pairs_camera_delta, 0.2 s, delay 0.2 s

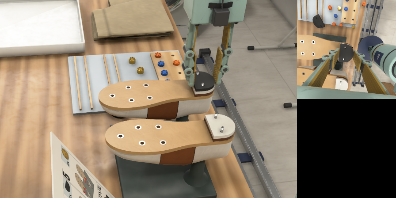R 136 -61 1174, -4 77 63, 98 -8 16, 54. Base. Camera 1737, 5 -78 -62

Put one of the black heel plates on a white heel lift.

position x=-2 y=+0 z=+4 rotation rx=-0.4 ry=+0.0 rz=-0.6 grip=-8 | base forward=+0 left=+0 turn_left=+0.0
